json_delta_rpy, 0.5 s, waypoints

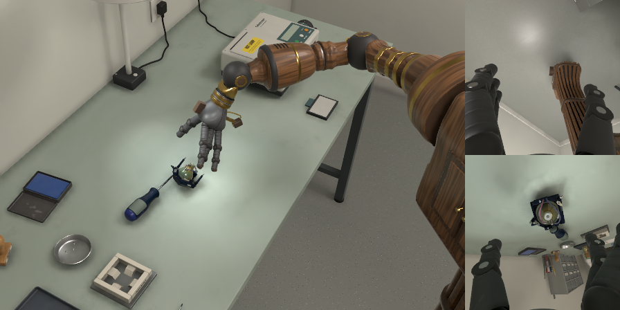R 567 -556 105, 58 17 -80, -14 98 11, 126, tips 0 -75 145, 23 102 129, 0 74 146, -23 103 129. L 435 371 327, 0 0 -100, 0 -100 0, 126, tips 0 76 145, 23 -74 147, 0 -74 147, -23 -74 147. Camera 820 562 1214, -22 -67 -70, -96 28 3

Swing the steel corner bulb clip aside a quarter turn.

{"right": {"position": {"x": -1.0, "y": 0.1, "z": 0.1}, "thumb": {"thumb_x": 0.0, "thumb_y": -1.0, "thumb_z": -0.3}, "index": {"index_x": 0.0, "index_y": 0.1, "index_z": -0.1}, "middle": {"middle_x": 0.0, "middle_y": -0.1, "middle_z": 0.1}, "ring": {"ring_x": 0.0, "ring_y": 0.4, "ring_z": 0.2}}, "left": {"position": {"x": -3.2, "y": 0.6, "z": 0.4}}}
